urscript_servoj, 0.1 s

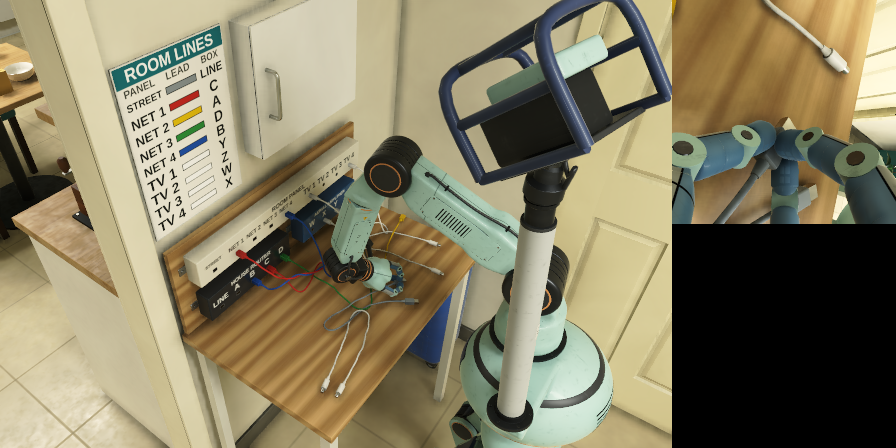R joints -11 50 111 129 -59 50, 356 -93 42, -27 -72 -64, -94 5 35, 6, tips 0 -15 146, 2 1 145, -14 8 146. Torso joints 301. Base. Camera -186 913 1200, 46 -61 -64, -80 -60 -1
servoj([-0.1891, 0.8653, 1.9312, 2.2546, -1.0318, 0.8769])
rq_move(245)
set_thumb([0.000, -0.015, 0.146])
set_index([0.002, 0.001, 0.145])
set_middle([-0.014, 0.008, 0.146])
set_torso([0.301])
set_base([0.000, 0.000, 0.0000])

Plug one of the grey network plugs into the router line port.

servoj([-0.1942, 0.8306, 1.9446, 2.2685, -1.0470, 0.8594])
rq_move(255)
set_thumb([0.000, -0.008, 0.143])
set_index([-0.004, -0.002, 0.142])
set_middle([-0.006, 0.003, 0.142])
set_base([0.000, 0.000, -0.0001])
